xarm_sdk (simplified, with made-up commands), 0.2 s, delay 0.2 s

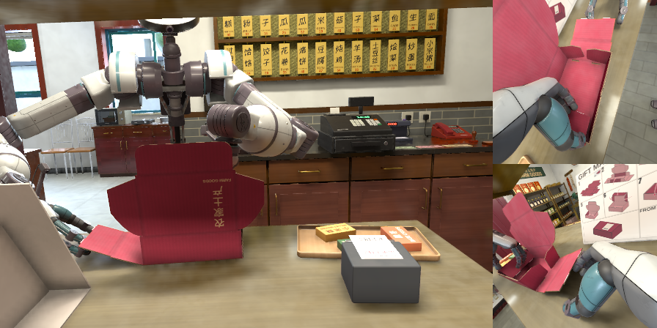R 676 -246 35, -9 81 -57, 100 8 -5, 72, tips 21 12 153, 30 104 154, 6 104 154. L 716 109 74, -36 34 -87, -55 67 49, 56, tips 22 -20 153, 30 -96 155, 6 -97 155. Base. Camera 1620 1 386, -96 18 -19, 19 98 -4
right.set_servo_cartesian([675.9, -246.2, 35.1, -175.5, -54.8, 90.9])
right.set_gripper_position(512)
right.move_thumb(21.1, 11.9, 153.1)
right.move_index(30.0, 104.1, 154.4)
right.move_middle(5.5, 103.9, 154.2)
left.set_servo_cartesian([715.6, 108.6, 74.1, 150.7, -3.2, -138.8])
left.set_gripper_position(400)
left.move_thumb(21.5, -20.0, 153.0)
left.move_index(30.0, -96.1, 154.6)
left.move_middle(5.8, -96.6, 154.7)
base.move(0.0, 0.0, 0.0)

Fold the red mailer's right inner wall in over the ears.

right.set_servo_cartesian([684.4, -208.9, 83.6, -179.6, -48.3, 94.1])
right.move_thumb(20.9, 12.0, 153.1)
right.move_index(30.2, 104.1, 154.3)
right.move_middle(5.6, 104.1, 154.2)
left.set_servo_cartesian([716.2, 108.8, 70.5, 151.0, -3.3, -138.7])
left.set_gripper_position(294)
left.move_thumb(22.2, -27.1, 152.3)
left.move_index(30.2, -95.9, 154.6)
left.move_middle(5.8, -96.6, 153.7)
base.move(-0.1, 0.0, 0.0)
